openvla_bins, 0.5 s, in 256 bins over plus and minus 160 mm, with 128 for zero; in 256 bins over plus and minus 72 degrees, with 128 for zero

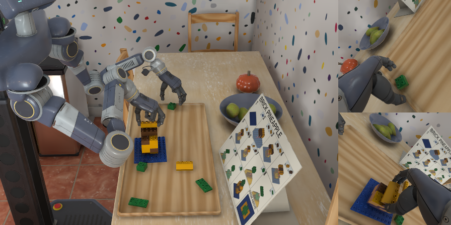R -77 39 1547, 2 85 52, 100 -3 2, 57, tips 15 10 125, 23 82 125, 6 82 125, -10 42 56, -22 41 51. L 13 -58 1850, 2 84 54, -91 -21 36, 78, tips 15 0 124, 23 -93 125, 6 -93 125, -10 -40 66, -21 -39 60. Base. Camera 1734, -2 -84 -54

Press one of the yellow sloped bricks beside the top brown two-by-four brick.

126 122 139 129 126 127 112 128 128 128 128 128 128 128 128 128 128 128 128 128 128 128 128 128 128 128 128 128 207 128 128 128 128 128 128 128 128 128 128 128 128 128 128 128 128 128 128
